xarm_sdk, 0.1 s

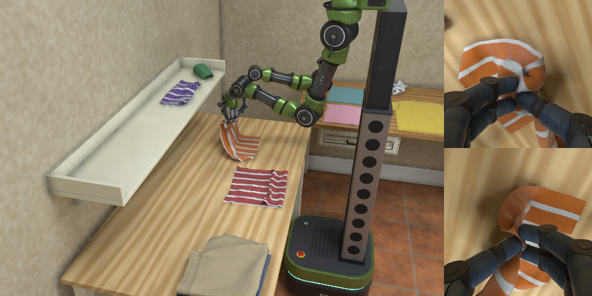R 572 -108 175, 10 0 -99, -90 -42 -9, 0, tips 0 -5 142, 12 8 145, -12 7 145. L 577 53 202, 10 -4 -99, 82 -57 10, 0, tips 0 6 141, 12 -7 145, -12 -8 144. Base. Camera 60 1904 1182, 25 -82 -51, -96 -27 -2
right.set_servo_cartesian([571.6, -107.8, 175.1, -174.8, -2.4, -65.1])
right.set_gripper_position(0)
right.move_thumb(0.0, -4.6, 141.8)
right.move_index(11.5, 8.3, 144.5)
right.move_middle(-11.5, 7.3, 144.7)
left.set_servo_cartesian([577.4, 52.6, 201.6, 174.0, -1.6, 55.4])
left.set_gripper_position(0)
left.move_thumb(0.0, 5.6, 141.3)
left.move_index(11.5, -7.4, 144.5)
left.move_middle(-11.5, -7.6, 143.9)
base.move(0.0, 0.0, 0.0)

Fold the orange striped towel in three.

right.set_servo_cartesian([587.6, -108.8, 159.3, -173.8, -2.9, -65.1])
right.move_thumb(0.0, 10.4, 133.3)
right.move_index(11.5, -5.6, 138.1)
right.move_middle(-11.5, -7.6, 137.7)
left.set_servo_cartesian([594.3, 52.1, 185.8, 173.1, -2.1, 56.4])
left.move_thumb(0.0, -8.8, 133.3)
left.move_index(11.5, 6.2, 138.3)
left.move_middle(-11.5, 4.9, 138.2)
